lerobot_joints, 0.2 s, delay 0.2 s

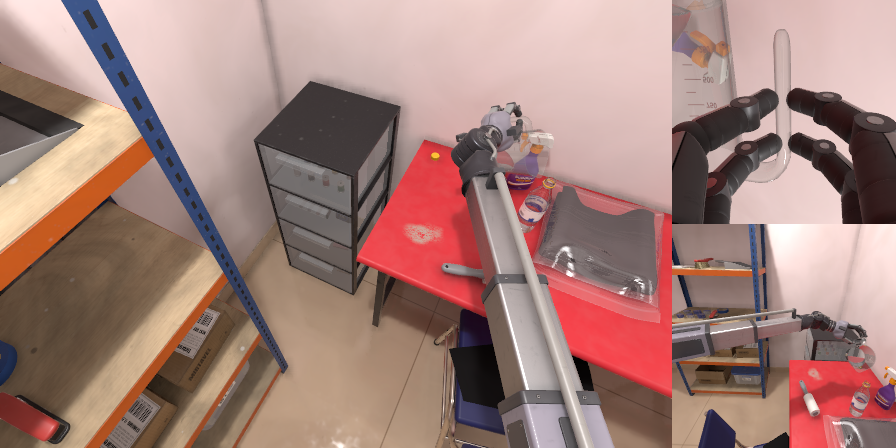R joints 18 148 195 -65 -41 38, 961 -456 357, 53 -80 -28, 58 9 81, 5, tips 19 -11 146, 18 10 146, -18 10 146, -18 -9 146. Torso joints 846. Camera 351 170 976, 57 -14 -81, -29 -96 -4
{"j1.pos": 18.3, "j2.pos": 147.7, "j3.pos": 195.2, "j4.pos": -64.9, "j5.pos": -41.3, "j6.pos": 38.3, "grip.pos": 4, "thumb_x.pos": 18.6, "thumb_y.pos": -10.9, "thumb_z.pos": 145.9, "index_x.pos": 18.4, "index_y.pos": 9.8, "index_z.pos": 146.0, "middle_x.pos": -18.4, "middle_y.pos": 10.5, "middle_z.pos": 145.9, "ring_x.pos": -18.4, "ring_y.pos": -9.5, "ring_z.pos": 146.2, "t1.pos": 846.2}

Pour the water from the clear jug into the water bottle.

{"j1.pos": 21.0, "j2.pos": 149.6, "j3.pos": 196.6, "j4.pos": -61.1, "j5.pos": -37.7, "j6.pos": 40.1, "grip.pos": 0, "thumb_x.pos": 18.4, "thumb_y.pos": -3.1, "thumb_z.pos": 142.6, "index_x.pos": 19.4, "index_y.pos": -3.1, "index_z.pos": 140.0, "middle_x.pos": -17.4, "middle_y.pos": -4.6, "middle_z.pos": 138.9, "ring_x.pos": -17.4, "ring_y.pos": 8.9, "ring_z.pos": 136.8, "t1.pos": 848.7}
